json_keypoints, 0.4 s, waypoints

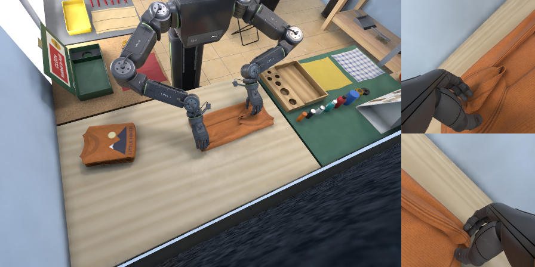R 587 -204 26, 12 0 -99, 99 0 12, 33, tips 13 17 104, 18 62 105, 4 62 105, -10 62 102, -24 63 92. L 513 102 30, 12 0 -99, -99 -1 -12, 32, tips 13 -17 104, 18 -62 105, 3 -62 105, -10 -62 102, -23 -64 92. Base. Camera 907 -431 819, -40 26 -88, 41 91 8
{"right": {"points": [571.9, -203.9, 144.6, 560.7, -203.8, 22.3, 612.9, -203.6, 28.9], "thumb": [12.6, 16.5, 104.1], "index": [17.7, 61.6, 104.8], "middle": [3.6, 61.8, 105.3], "ring": [-10.2, 62.3, 101.9], "little": [-23.6, 63.2, 91.7]}, "left": {"points": [498.6, 102.6, 149.1, 486.7, 102.3, 26.9, 538.4, 102.6, 32.9], "thumb": [12.9, -17.1, 104.5], "index": [17.8, -61.6, 105.3], "middle": [3.5, -61.6, 105.1], "ring": [-10.2, -62.0, 101.7], "little": [-23.4, -63.7, 91.8]}, "base": [0.0, 0.0, 0.000]}

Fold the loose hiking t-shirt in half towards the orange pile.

{"right": {"points": [561.0, -203.6, 150.2, 524.9, -204.1, 32.8, 577.4, -204.0, 28.4], "thumb": [12.4, 15.7, 104.2], "middle": [3.5, 62.3, 105.3], "little": [-23.5, 63.4, 91.7]}, "left": {"points": [479.2, 102.4, 153.4, 443.1, 101.9, 36.1, 494.8, 102.3, 31.6], "thumb": [12.8, -16.8, 104.5], "middle": [3.2, -61.9, 104.9], "little": [-23.2, -64.0, 92.2]}, "base": [0.0, 0.1, 0.000]}
